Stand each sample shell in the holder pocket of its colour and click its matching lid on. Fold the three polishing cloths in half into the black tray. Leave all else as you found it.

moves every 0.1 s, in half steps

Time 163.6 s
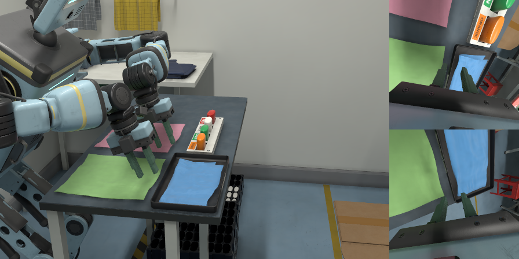C522 R460642525533594495593467484034e392583470 L470642573532595494593468484034e460587654

R417510521504500526507 L415508523506500525507e502506508
R413508522505500528500 L411508524507500527500
R411508522505500528506 L411506522504500526506
R417508523504500526500 L417506523504500524500
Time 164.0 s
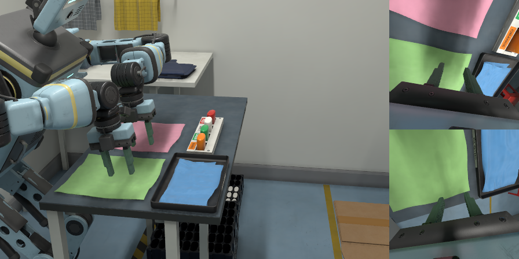C522 R444644529517599498597483483047e389583469 L454644578516599497597484483047e461589656

R429506520503500522503 L428506518503500522503
R444506514502500518500 L444506514504500517500
R459504510503500514500 L459502510503500514500
R479502505 L479502505
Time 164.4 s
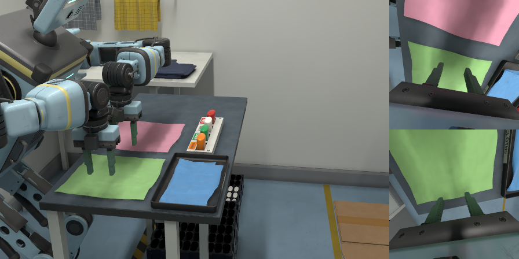C522 R429645533501600500599499483050e387584468 L439645581501600500598499482050e461592656

L492502502
hold
hold
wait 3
R502500501
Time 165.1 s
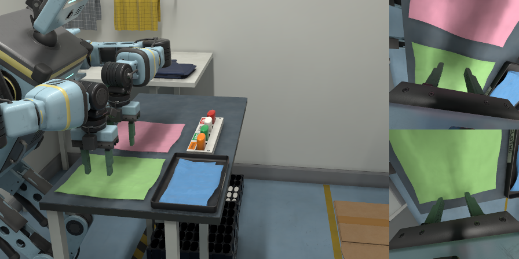C522 R428645533500600501599500483050e387585468 L438645582500600500598500482050e461592656

hold
hold
hold
R498512500 L502512500
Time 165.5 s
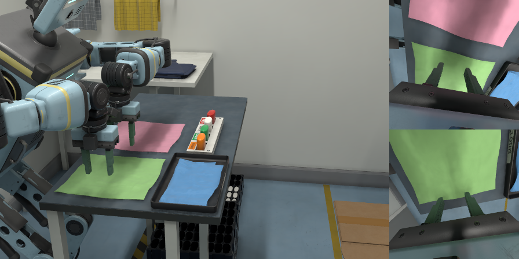C522 R429645533500600500599500483050e388584468 L438645582500600500598500482050e461592656

R500526498e500504502 L502526500e500508500
R499542496 L501542498e500514498
R501550496498500500500 L501548496
R500546498 L501544498500500502500
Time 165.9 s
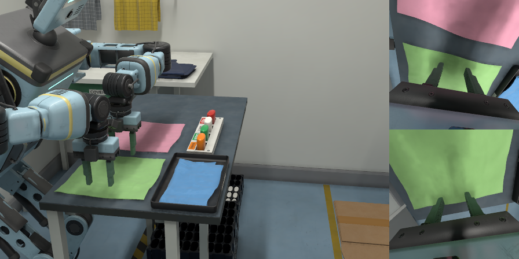C522 R428654532500600500599500483050e388586468 L438654581500600500598500482050e461595656

R500534500 L502534500
R500516498 L502516500
R500506498
hold
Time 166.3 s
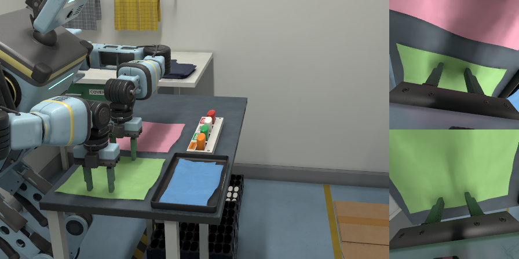C522 R428658532500600500599500483050e389589468 L439657581499600500598501483050e461598656

L500500500
hold
R500502500 L500502500
R500504500 L500504500
R500506500 L500506500
R500506500 L500506500
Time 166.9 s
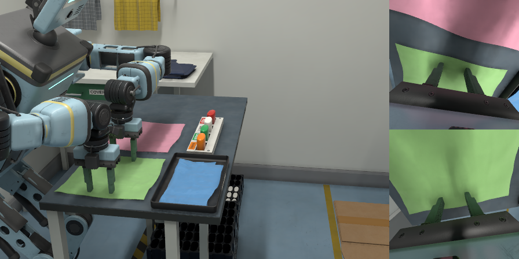C522 R428658532500600500599500483050e389589468 L439658581499600500598501483050e461599656

R500506500 L500506500
R500504500 L500506500
R500504500 L500508500
R500506500500500500492 L500508500500500500492
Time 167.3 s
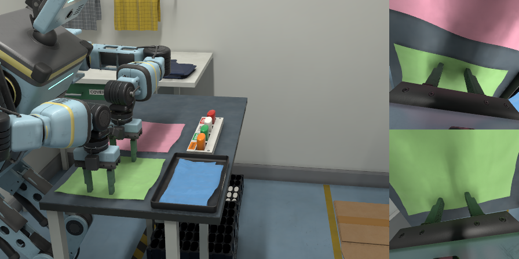C522 R428659532500600500599500483050e389589468 L439658581500600500598500483050e461599655

R500508500 L500506500
hold
R504506499
R504506499500500498494 L498506500500500502494
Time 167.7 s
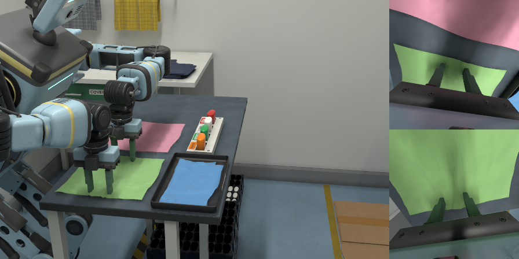C522 R428659532499600499599501483043e389590468 L439658581500600500598500483043e461599655

hold
R502504500502500500493 L498506500500500502494
hold
R502504500500500498494 L498506500500500502493
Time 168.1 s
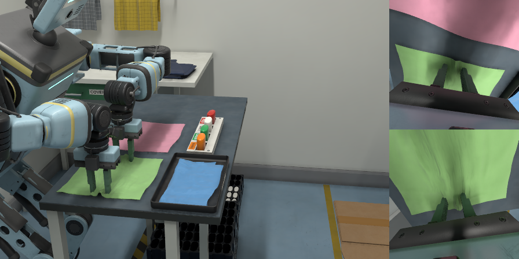C522 R428659532499600500599501483031e389590468 L439658581500600500598500483032e461599655

R502506500
R502506500500500500493 L498506500500500502493
hold
R502504500500500500494 L498506500500500502494
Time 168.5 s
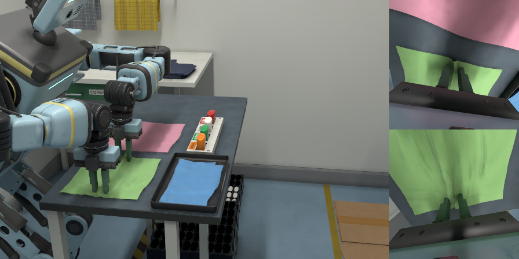C522 R428659532499600500599501483019e389590468 L439658581500600500599500483019e461599655

hold
R500506500500500498493 L498506500500500500494
R500506500500500498493
L499506502500500502495
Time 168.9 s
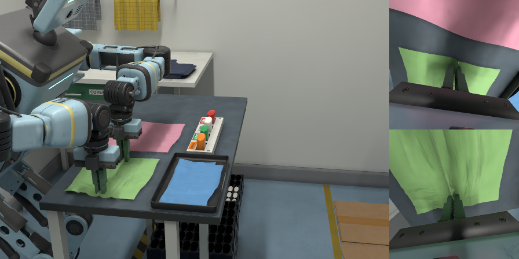C522 R428659532500600499599500483005e389590468 L439658581501600500599499483006e461599655

R501506498502500501495
hold
R501506498500502500500
hold
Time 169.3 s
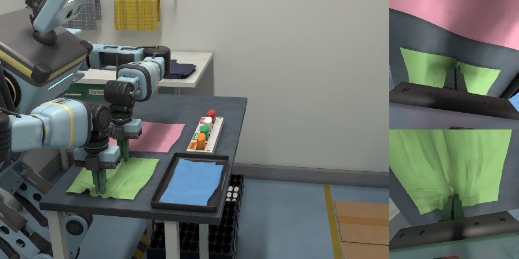C522 R428659533500600500599500483003e389590468 L439658581500600500599500483002e461599655

L500508502
hold
L500506502
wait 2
R501498498 L502498501
R501488498 L502488501
R501474498 L502476500
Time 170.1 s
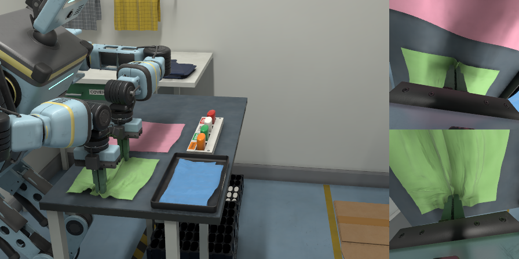C522 R429658532500600500598500483002e389589468 L439657581499600500599501483002e461599656

R502462500 L502464500
R502456500 L502456500
R502452500 L504454501
R502450500 L504452501
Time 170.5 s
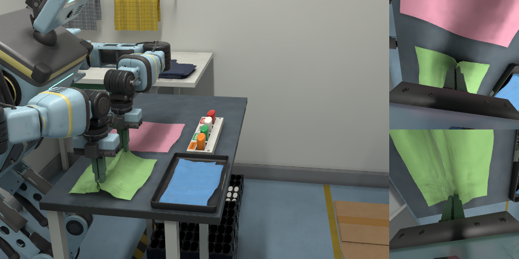C522 R429649532500600500598500483002e388586468 L439649581499600500599501483002e461594656

R502450500 L502452500
R502450500 L502450500
R502450500 L504450499
R502452500e497476503 L504452499
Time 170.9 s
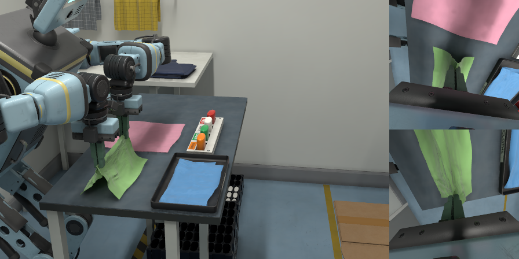C522 R429638532500600500598500483002e387582468 L440638581499600500599501483002e461589656

R504450499e497472505 L502452500
R502450500 L502452500
R504452499 L504452499500500498500e496464499
R510454498 L510454498
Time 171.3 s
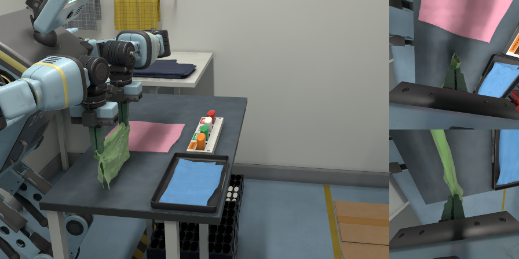C522 R430629532500600500598500483002e387577469 L440629580499600500598501483002e460583655

R517456496500500498500 L520458497
R531470492499500494500 L533472494501500496500
R543484489498500490500 L545484489500500490500
R550494487497500488500 L549494488499500488500
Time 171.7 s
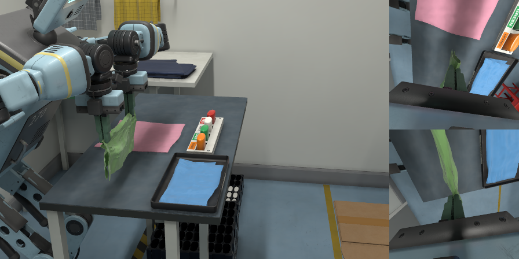C522 R435621531503600499598497483002e388575470 L446621579502600500598498483002e459579655

R552496487497500488500 L551498489497500488500
R551498489497500488500 L551500489497500488500
R551500489499500488500e510494508 L551500489499500488500
R547500488500500490500 L547500488500500490500
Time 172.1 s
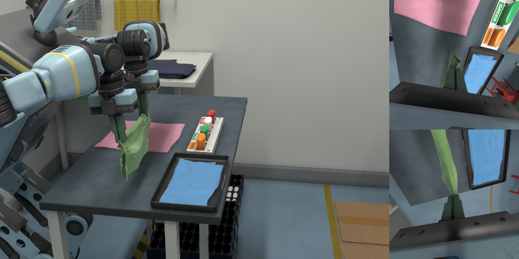C522 R446621529511599498598489483002e391575472 L456621577510599498598490483002e459579654

R540498488498500490500 L541500490498500492500
R533498492498500492500 L531500492498500492500
R524500496 L524500496e498490499
R514500497500500498500 L514500497499500496500e498490500
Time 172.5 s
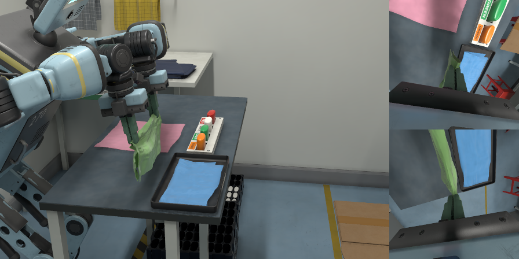C522 R455620527516599497597483483002e393575473 L465621575516599498597484483002e459578653

R503500497500500498500 Le500498498
hold
hold
hold
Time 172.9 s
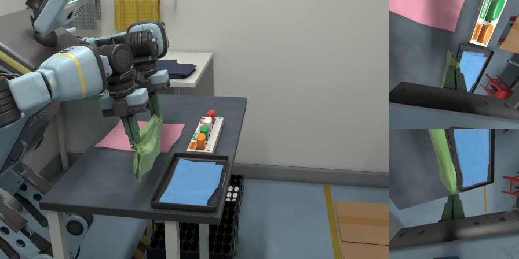C522 R455620526517598497597483483002e393575473 L465621575517598497597483483002e459578653

hold
hold
hold
hold
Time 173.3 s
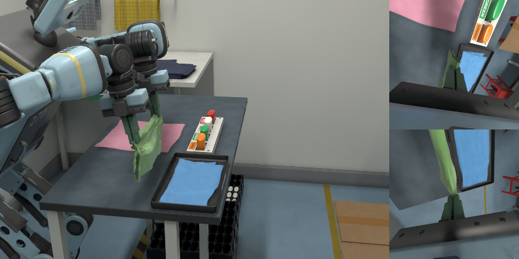C522 R455620526517598497597483483002e393575473 L465621575517598497597483483002e459578653

hold
hold
hold
hold
